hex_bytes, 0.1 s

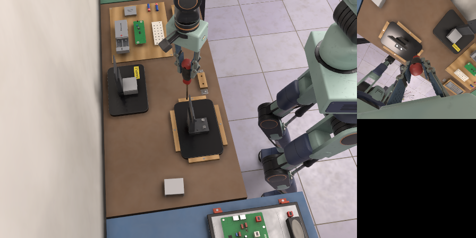R 10 790 665, 0 100 3, -88 -1 47, 31. Base. Camera 1809, -2 85 52, 100 2 0

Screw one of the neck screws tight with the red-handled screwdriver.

83E7747E07DC81356FFFF800800800
